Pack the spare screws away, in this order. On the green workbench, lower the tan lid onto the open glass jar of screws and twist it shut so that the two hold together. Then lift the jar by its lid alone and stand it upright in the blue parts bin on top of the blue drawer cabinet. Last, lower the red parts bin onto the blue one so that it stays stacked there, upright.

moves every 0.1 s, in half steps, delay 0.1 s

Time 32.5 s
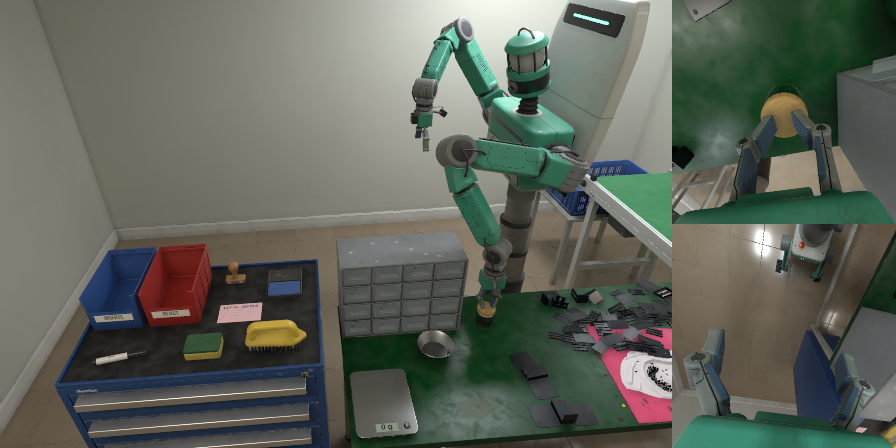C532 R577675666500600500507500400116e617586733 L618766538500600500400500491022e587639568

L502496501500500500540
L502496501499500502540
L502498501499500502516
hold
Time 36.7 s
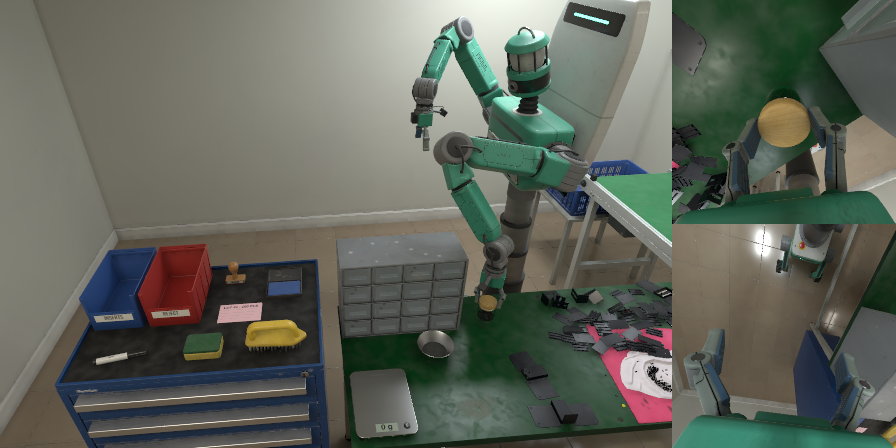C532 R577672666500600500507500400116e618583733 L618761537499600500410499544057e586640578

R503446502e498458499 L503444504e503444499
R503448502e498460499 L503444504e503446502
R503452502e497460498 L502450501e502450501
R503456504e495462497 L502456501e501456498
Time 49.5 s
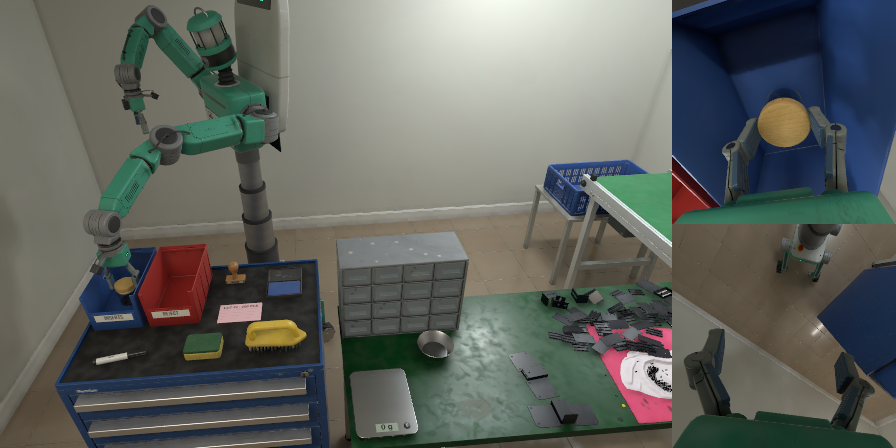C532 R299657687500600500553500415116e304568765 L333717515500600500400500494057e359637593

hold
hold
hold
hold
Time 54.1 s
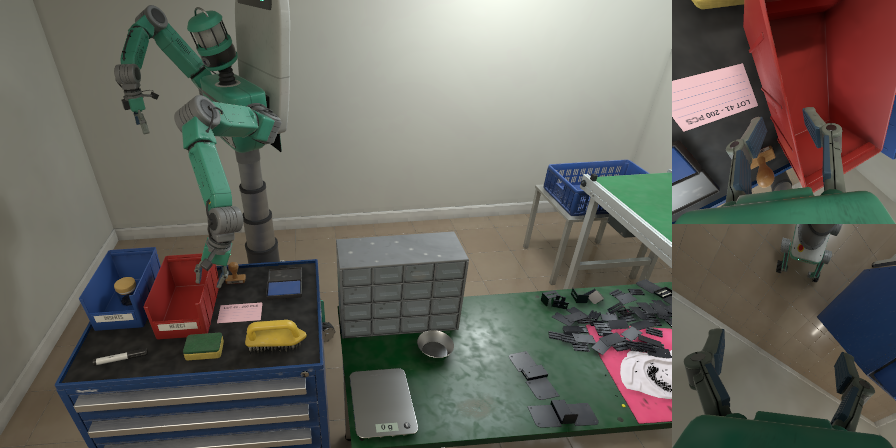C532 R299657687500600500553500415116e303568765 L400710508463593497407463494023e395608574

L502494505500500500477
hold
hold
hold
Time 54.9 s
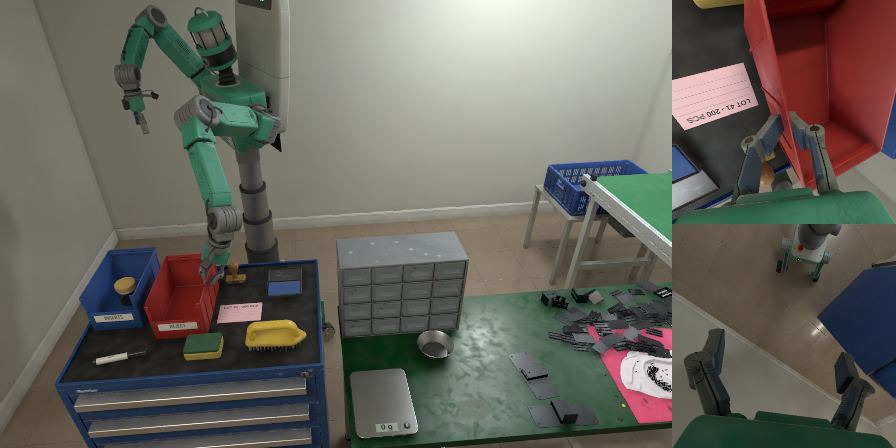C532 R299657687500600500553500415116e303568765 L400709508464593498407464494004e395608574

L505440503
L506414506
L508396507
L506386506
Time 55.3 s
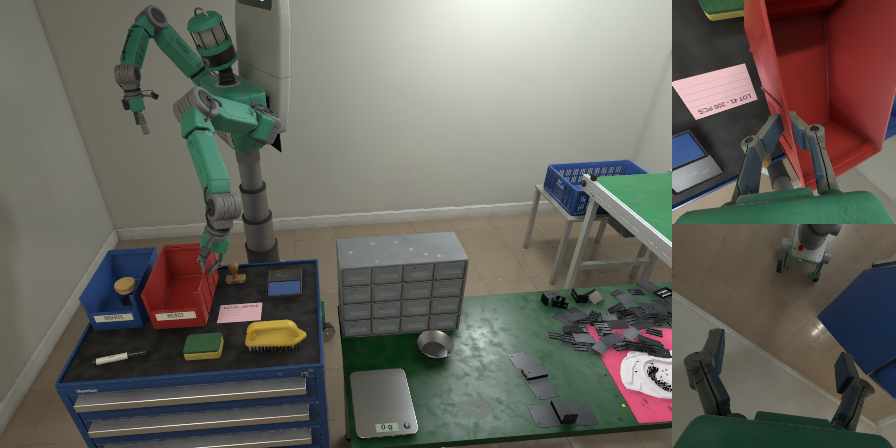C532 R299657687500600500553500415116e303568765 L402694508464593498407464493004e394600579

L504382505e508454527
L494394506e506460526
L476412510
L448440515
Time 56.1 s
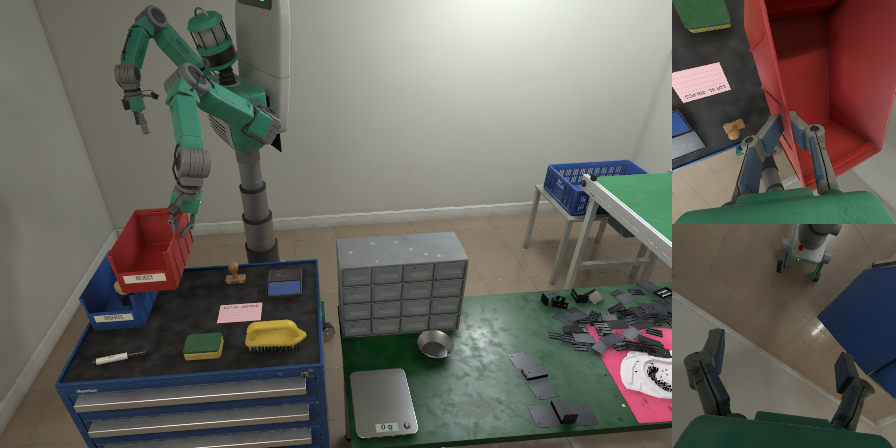C532 R299657687500600500553500415116e303568765 L380670513465593497407464492004e383590594

L391496527500498504500
L397498525499498502500
L404500525499498502500
L422506521
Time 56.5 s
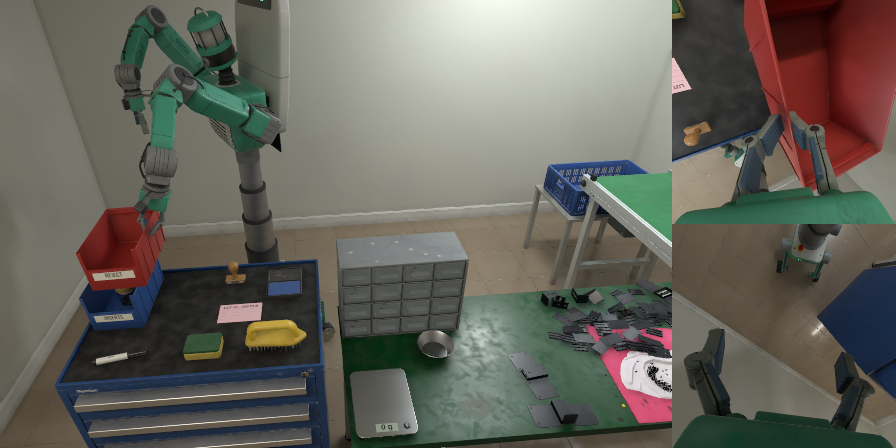C532 R299657687500600500553500415116e304568765 L358671518464593496407464490004e372593602

L450514516501498503500
L477516508
L494512503
L501506503
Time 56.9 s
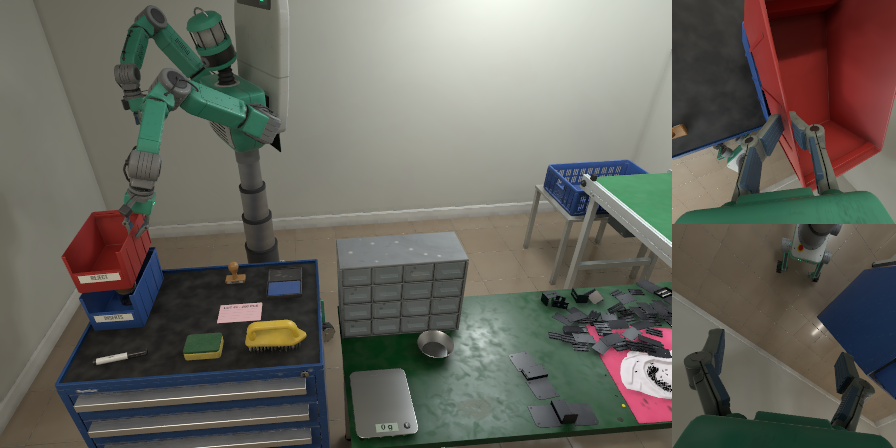C532 R299657687500600500553500415116e304568765 L351675519464593496407464489004e369596603

hold
hold
hold
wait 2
L503490506
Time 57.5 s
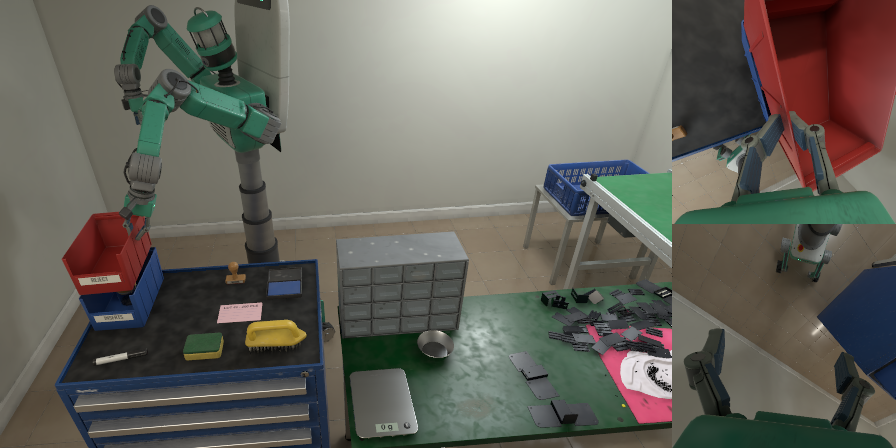C532 R299657687500600500553500415116e304568765 L351676519464593496407464489004e369596602

hold
L502492505498500503500
hold
hold
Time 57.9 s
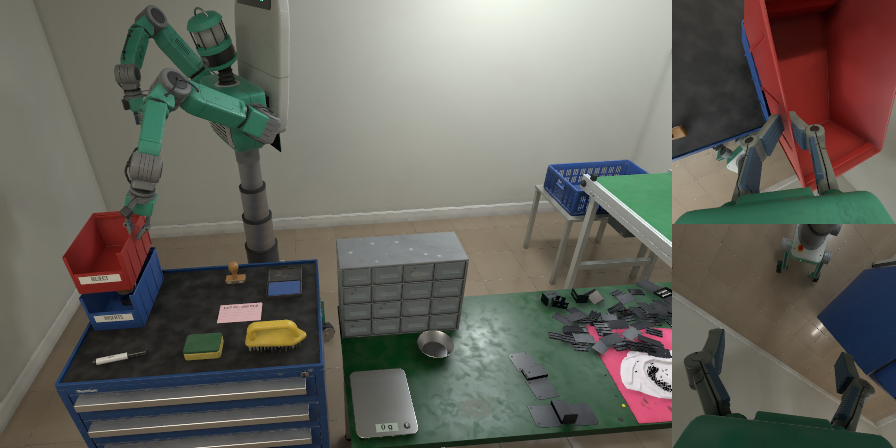C532 R299657687500600500553500415116e304568765 L351675520463593495408463490004e369595603

L500496504
L502498505
L503504504
L503506504
L501506503
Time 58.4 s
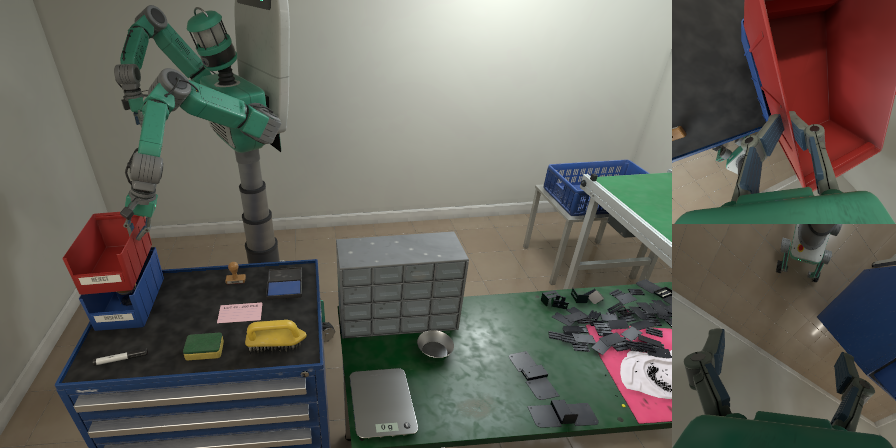C532 R299657687500600500553500415116e304568765 L351677520463593495408463490004e369596602

L501504503499502502500
L503502504
hold
L502498505
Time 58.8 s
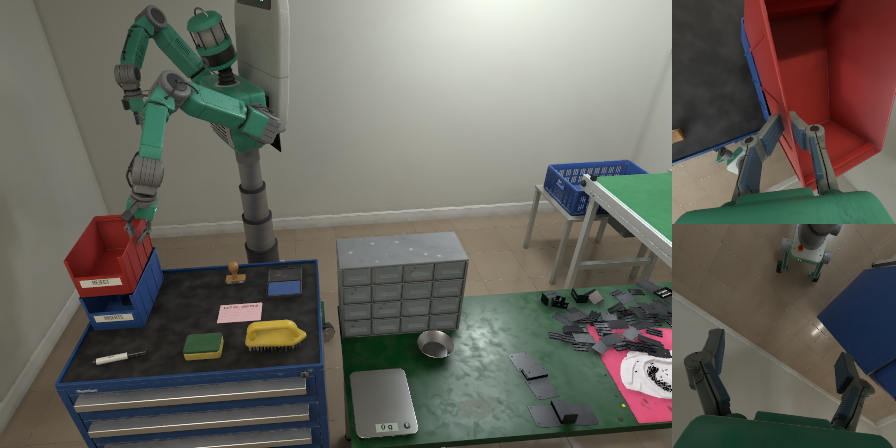C532 R299657687500600500553500415116e304568765 L351679519463593496408463490004e369597602

hold
hold
L500500504498500499540
L500500504498500499540
L500500504500500500540
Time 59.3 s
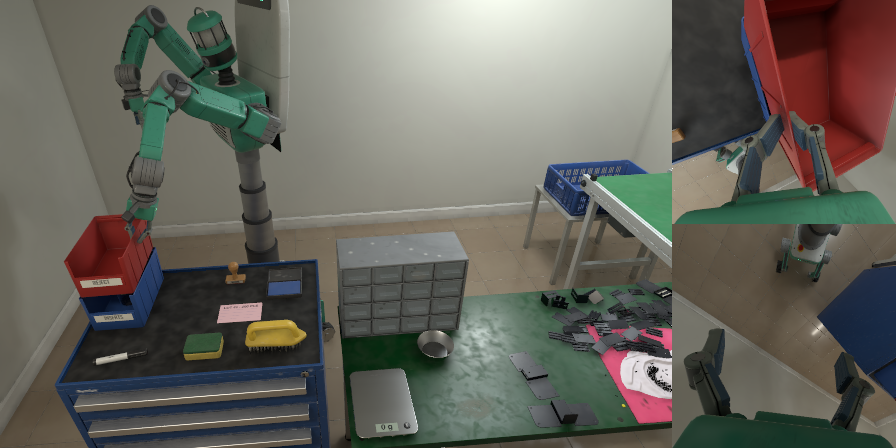C532 R299657687500600500553500415116e304568765 L351679520464593496407463490004e368597602

L501500503500500500540
L501500503499500502540
L501496503499500502537
hold
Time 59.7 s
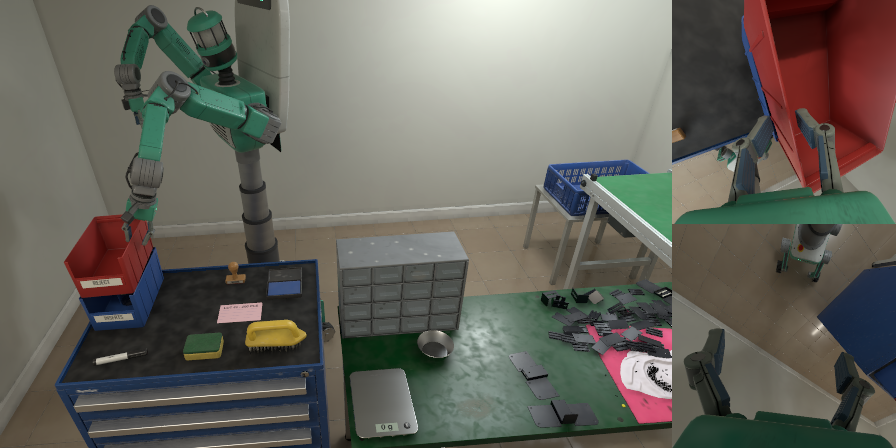C532 R299657687500600500553500415116e304568765 L351679519463593496408463490054e368597601

hold
L503488504
L503476504
L503458506
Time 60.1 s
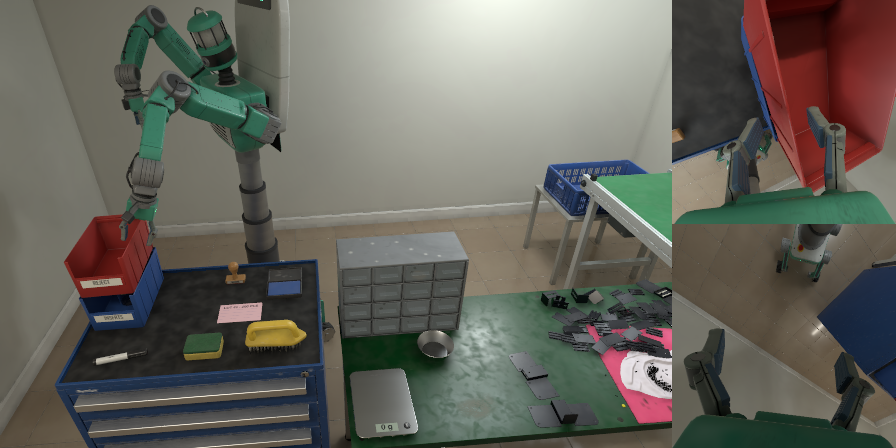C532 R299657687500600500553500415116e304568765 L351678520463593496408463490055e369596602

L506438510
L522432522e514464519
L545442539e518456530
L562458553e516456537
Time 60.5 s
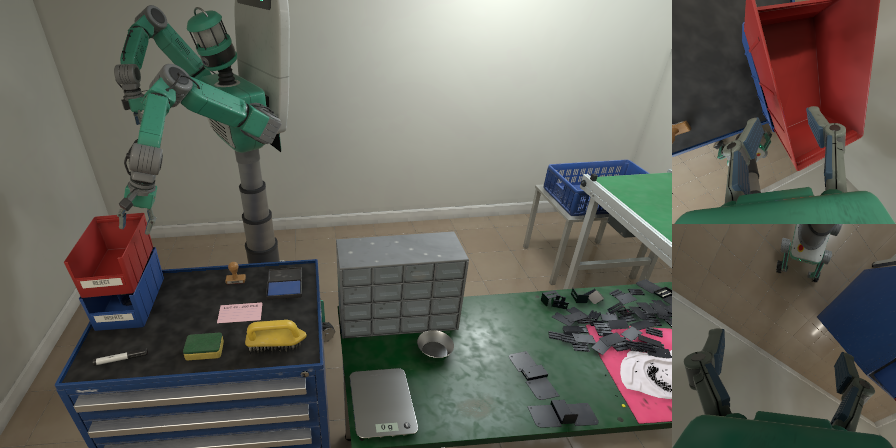C532 R299657687500600500553500415116e304568765 L354667522463593496408463490055e372588607

L573472563e514458540
L566482559e514466533
L549488543e511478522
L528494524
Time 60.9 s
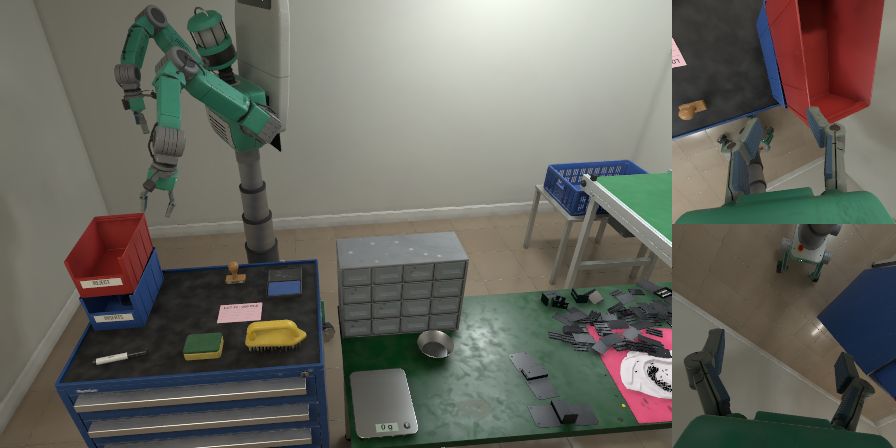C532 R299657687500600500553500415116e304568765 L368662534463593495408463490055e375580615

L510496510
hold
hold
hold
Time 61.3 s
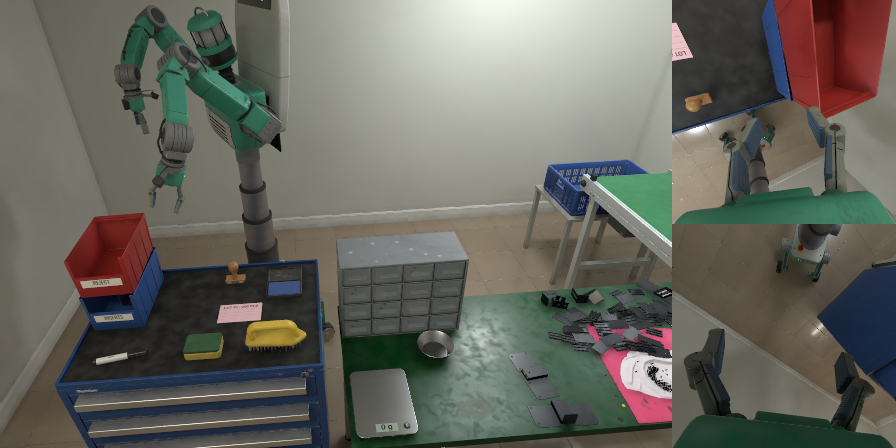C532 R299657687500600500553500415116e304568765 L370661535463593496408463490055e375580616

hold
hold
hold
hold
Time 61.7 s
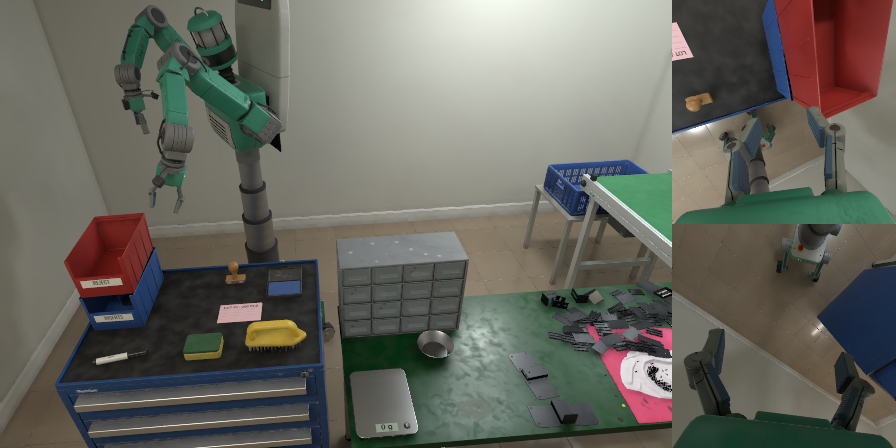C532 R299657687500600500553500415116e304568765 L370661535463593496408463490055e375580616

hold
hold
hold
hold
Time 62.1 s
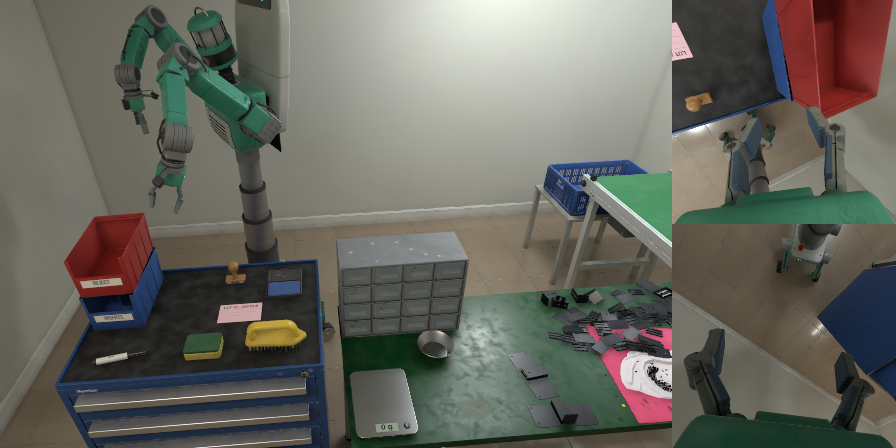C532 R299657687500600500553500415116e304568765 L370662535463593496408463490055e375580616

done
